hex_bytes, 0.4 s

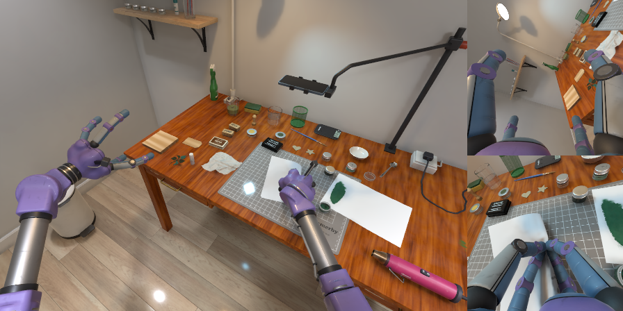R 265 749 647, 26 62 74, 21 72 -67, 2, tips 0 -10 177, 12 1 181, 2 12 180, -11 -1 181. L -371 490 617, 43 7 90, 83 37 -42, 195, tips 0 110 179, 110 0 179, 0 -110 179, -110 0 179. Camera 785, 0 68 74, 100 0 0

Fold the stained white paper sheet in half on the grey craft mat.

8318038176E6900653AB880073180390B7FF80880192D81F6DA803801800800801800800800000800800800800800800800800800800800800
